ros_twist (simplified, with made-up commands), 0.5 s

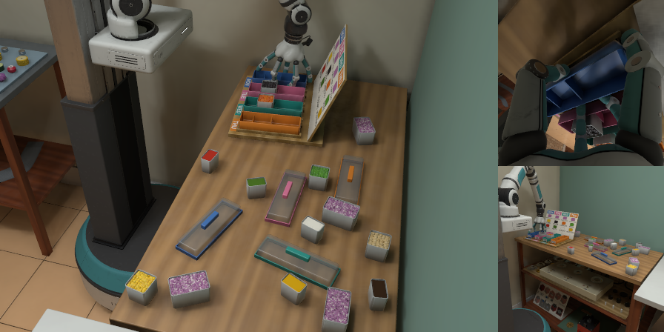R 484 253 47, -13 -2 -99, 15 -99 0, 63, tips 0 -42 147, 90 -29 144, 23 31 147, -22 31 146, -95 -31 142. Base. Camera 823 -1297 954, -22 74 -64, 95 30 2

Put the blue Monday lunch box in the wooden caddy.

twist: {linear: {x: 0.000, y: 0.000, z: 0.000}, angular: {x: 0.00, y: 0.00, z: 0.00}}
gripper: {position: 0.077}
thumb: {thumb_x: 0.000, thumb_y: -0.016, thumb_z: 0.000}
index: {index_x: 0.020, index_y: -0.008, index_z: -0.011}
middle: {middle_x: 0.010, middle_y: 0.016, middle_z: 0.000}
ring: {ring_x: -0.009, ring_y: 0.015, ring_z: 0.001}
little: {little_x: -0.012, little_y: -0.005, little_z: -0.009}
cmd_vel: {linear: {x: 0.000, y: 0.000}, angular: {z: 0.000}}
